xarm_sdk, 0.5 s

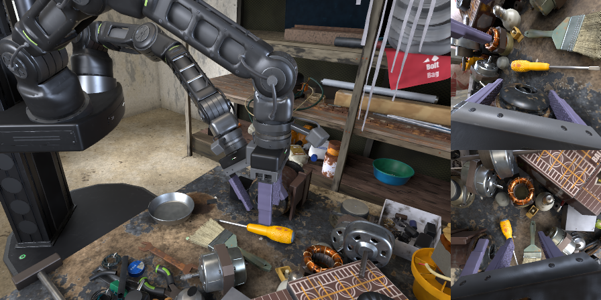R 576 -495 138, 5 -2 -100, -47 -88 0, 56. L 601 -368 61, 46 -45 -77, -59 49 -64, 103. Camera 439 -937 496, 9 89 -45, 100 -9 2
right.set_servo_cartesian([576.2, -495.2, 137.9, -179.9, -3.1, -28.0])
right.set_gripper_position(432)
left.set_servo_cartesian([601.1, -367.8, 61.4, -140.0, -2.0, -131.5])
left.set_gripper_position(798)

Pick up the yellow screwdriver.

right.set_servo_cartesian([580.7, -491.4, 133.7, -179.9, -3.1, -28.0])
left.set_servo_cartesian([586.9, -353.9, 60.0, -140.1, -1.5, -132.0])
left.set_gripper_position(725)
